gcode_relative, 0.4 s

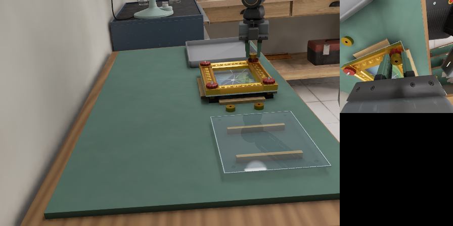R 466 -73 92, 0 0 -100, -100 -7 0, 25. Base. Camera 362 1163 448, 30 -86 -42, -95 -29 -8

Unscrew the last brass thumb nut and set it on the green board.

G91 G1 X0.0 Y0.0 Z0.0 A0.0 B0.0 C49.9 S0.5
